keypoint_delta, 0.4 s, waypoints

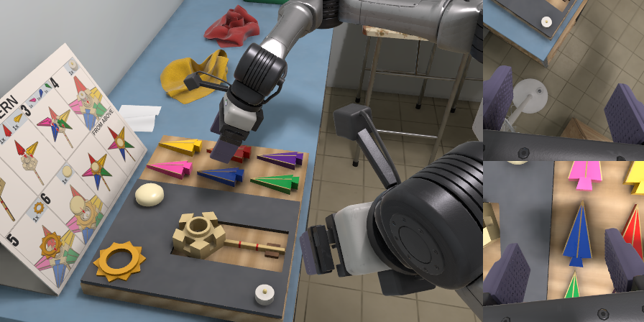R -41 572 760, -43 90 -2, -4 1 100, 77. L 118 364 315, -12 82 56, 98 0 22, 94. Base. Camera 713, 0 63 77, 100 0 0

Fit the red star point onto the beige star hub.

R474543591580523523624522488 L500500500 B500500500
